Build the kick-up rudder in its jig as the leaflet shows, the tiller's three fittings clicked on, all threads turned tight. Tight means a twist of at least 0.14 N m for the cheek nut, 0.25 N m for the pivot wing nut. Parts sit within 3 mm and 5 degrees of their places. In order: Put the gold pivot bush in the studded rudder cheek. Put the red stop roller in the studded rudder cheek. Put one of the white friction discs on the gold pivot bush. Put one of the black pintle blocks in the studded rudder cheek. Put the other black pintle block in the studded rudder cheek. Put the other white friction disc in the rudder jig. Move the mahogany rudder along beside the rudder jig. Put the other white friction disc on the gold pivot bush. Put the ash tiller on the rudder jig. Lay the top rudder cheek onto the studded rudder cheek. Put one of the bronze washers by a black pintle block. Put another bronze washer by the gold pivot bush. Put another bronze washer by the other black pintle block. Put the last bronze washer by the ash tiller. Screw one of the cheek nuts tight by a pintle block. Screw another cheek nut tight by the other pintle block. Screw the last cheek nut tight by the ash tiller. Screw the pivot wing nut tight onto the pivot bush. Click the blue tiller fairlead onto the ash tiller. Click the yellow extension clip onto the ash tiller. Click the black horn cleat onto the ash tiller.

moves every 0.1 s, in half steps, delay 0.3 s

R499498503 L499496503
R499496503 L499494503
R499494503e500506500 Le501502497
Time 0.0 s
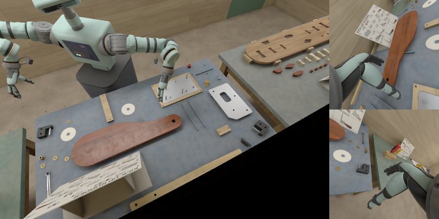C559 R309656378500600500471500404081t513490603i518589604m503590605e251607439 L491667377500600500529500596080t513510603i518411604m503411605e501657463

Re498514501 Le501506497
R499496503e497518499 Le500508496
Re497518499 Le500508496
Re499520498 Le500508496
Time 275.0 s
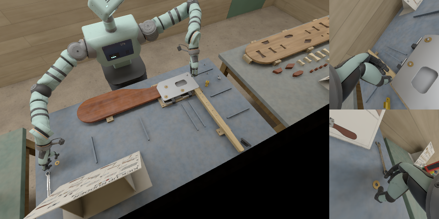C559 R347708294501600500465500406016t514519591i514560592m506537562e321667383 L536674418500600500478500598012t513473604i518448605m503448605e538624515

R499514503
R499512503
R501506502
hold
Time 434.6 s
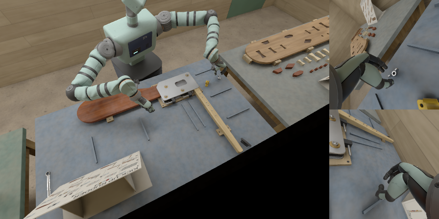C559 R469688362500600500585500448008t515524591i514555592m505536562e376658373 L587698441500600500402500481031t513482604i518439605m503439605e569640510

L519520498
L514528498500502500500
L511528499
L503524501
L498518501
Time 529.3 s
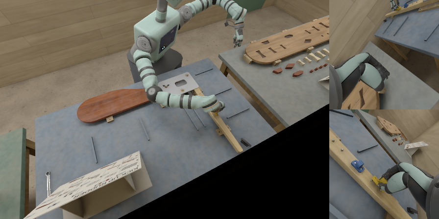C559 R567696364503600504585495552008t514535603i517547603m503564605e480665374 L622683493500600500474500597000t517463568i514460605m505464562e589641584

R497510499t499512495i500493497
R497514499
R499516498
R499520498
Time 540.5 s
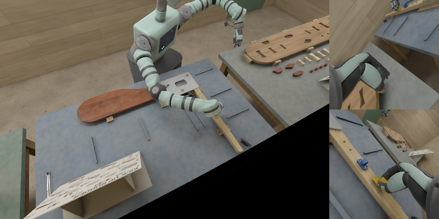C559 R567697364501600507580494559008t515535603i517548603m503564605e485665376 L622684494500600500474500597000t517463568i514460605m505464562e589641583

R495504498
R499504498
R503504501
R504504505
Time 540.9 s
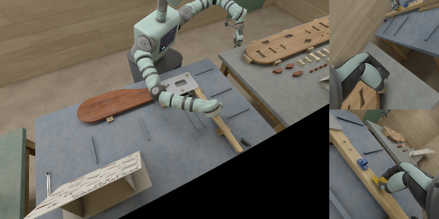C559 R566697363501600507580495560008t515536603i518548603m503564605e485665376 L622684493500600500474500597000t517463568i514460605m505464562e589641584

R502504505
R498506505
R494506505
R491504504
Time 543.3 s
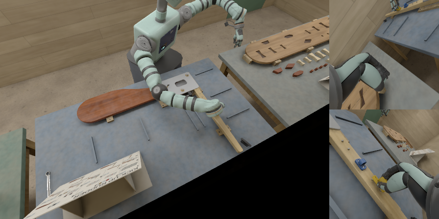C559 R568697363500600507580496560008t516535603i518548603m503563605e487665376 L622684493500600500474500597000t517463568i514460605m505464562e589641583

hold
hold
R494496501506500489500
R488496499511500475500
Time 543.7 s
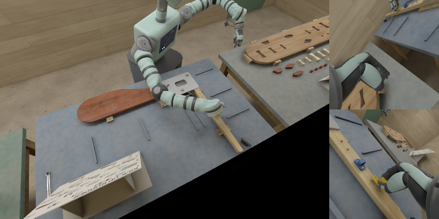C559 R568696363500600507580496560008t516535603i518548603m503564605e487664376 L622683493500600500474500597000t517463568i514460605m505464562e589641584

R484498499513500470500
R483496497513500470500
R486498498514498472500
R488502499514498472500
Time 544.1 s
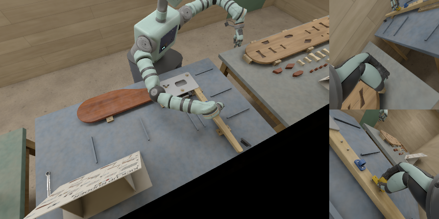C559 R567696363515598513578480559008t515535603i518548603m503564605e480669375 L622683493500600500474500597000t517463568i514460605m505464562e589641584

R490504498512500473500
R490506498511500475500
R494504501508500483500
R496500502
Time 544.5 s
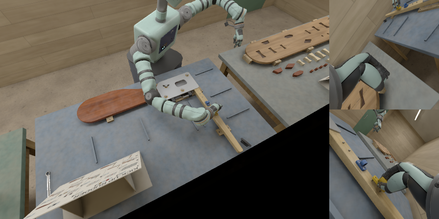C559 R565696363535591523571458556008t515535603i518548603m503564605e475677376 L622683493500600500474500597000t517463568i514460605m505464562e589641584

hold
hold
hold
R498498501503498501500
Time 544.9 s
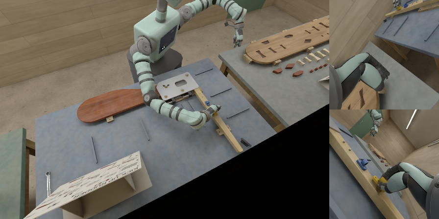C559 R565697363542587526568451555008t515535603i518548603m503564605e473680377 L622683493500600500474500597000t517463568i514460605m505464562e589641584

R497500499
R498502501503500501500
R496502502
R496502502
R498504501
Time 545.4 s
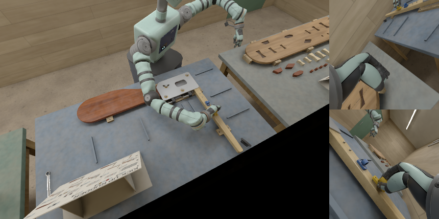C559 R565697363541587528568451554008t515535603i518548603m503564605e474680377 L622683493500600500474500597000t517463568i514460605m505464562e589641584

R499506503
R499504503
R498506501
hold
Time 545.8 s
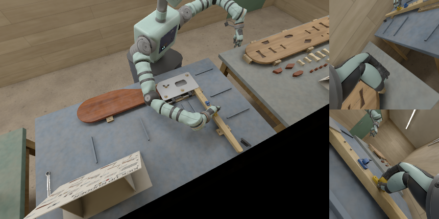C559 R565698363541587528568450554008t515535603i518548603m503564605e474680377 L622683493500600500474500597000t517463568i514460605m505464562e589641584

hold
R499508503
R499512503
R499514503
R499516503t499513494
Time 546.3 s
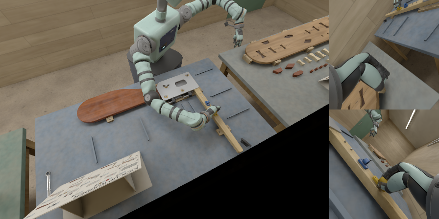C559 R565699363541587528568450554008t515536603i518548603m503564605e474680378 L622683493500600500474500597000t517463568i514460605m505464562e589641583

R501518502
R501518502t500514494
hold
hold
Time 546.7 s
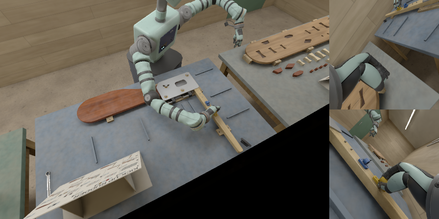C559 R565699363542586528568450554008t515536603i517549603m503564605e475680378 L622683493500600500474500597000t517463568i514460605m505464562e589641583

hold
R501512502e499496498
R501504502e499494498
R499500503
R499496503
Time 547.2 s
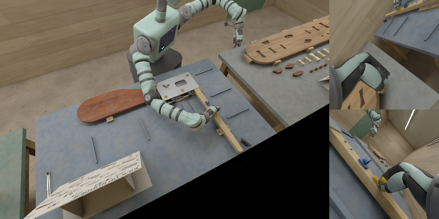C559 R565699362542586528568450554008t515536603i518549603m503564605e474680377 L622684493500600500474500597000t517463568i514460605m505464562e589641583

R499494503
R499492503
hold
hold
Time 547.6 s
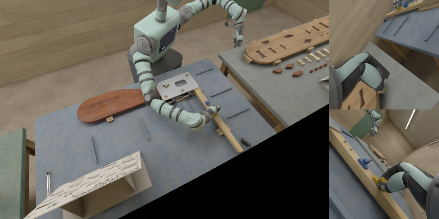C559 R565699362541587528568451554008t515536603i518548603m503564605e474679377 L622684493500600500474500597000t517463568i514460605m505464562e589641584

hold
R499496503t499511495i500498499m500495499
R499500503t498507497i499500500m500496499
Rt498505498i500502501m500497500
Rt498503499i500502501m501498500
R498498505t498502500i500502501
Rt498501500i500502501
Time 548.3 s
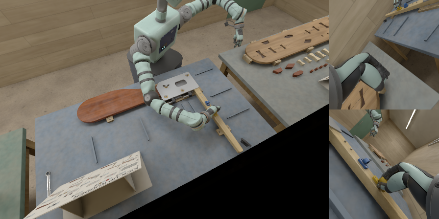C559 R565699363541587528568451554009t515535603i517549604m503564605e474679377 L622683493500600500474500597000t517463568i514460605m505464562e589641584

R497500508t499501500i500503501m500498500
R495500509
R496500511t500500499
Rm500498499
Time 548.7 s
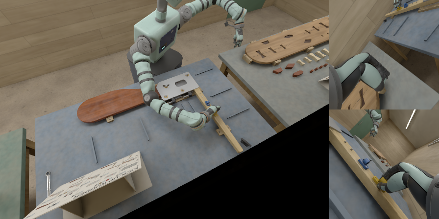C559 R565698363541587528568450554010t514534604i517549604m503564605e473680377 L622683493500600500474500597000t517463568i514460605m505464562e589641584

hold
R498498505t502501500
hold
Rm500499500
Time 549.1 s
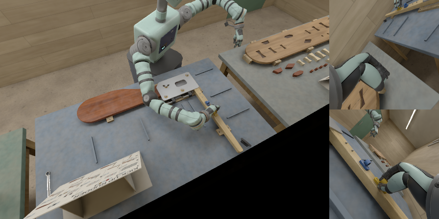C559 R564699364541587528568451554012t513533603i517550605m503565606e472680377 L622683493500600500474500597000t517463568i514460605m505464562e589641584

Rt501501500
R496498506t501500500i500501500m500499500
R497496508t500499500i500499500m500500499
R495496509i500499500m500500499
R493494510t500501500m501500500
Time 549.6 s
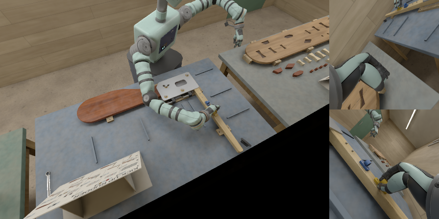C559 R564699364541587528568451554012t513533604i517551605m503565605e472680377 L622683493500600500474500597000t517463568i514460605m505464562e589641584

R493494510m500500501
R495494509
R495494509m500499500
R495494509m500498500
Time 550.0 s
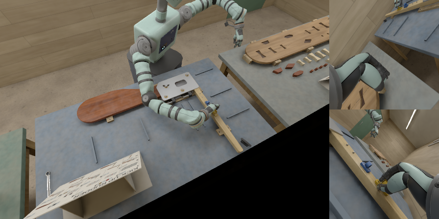C559 R563698366541587528568451554013t513532604i517550605m503565605e470681377 L622683493500600500474500597000t517463568i514460605m505464562e589641584

R495490509t500495500i500503500m500497500
R494484507t500493501m500496500
R495480502t500493501i500503501m500495500
R496476502498500501500i500502501m500495500
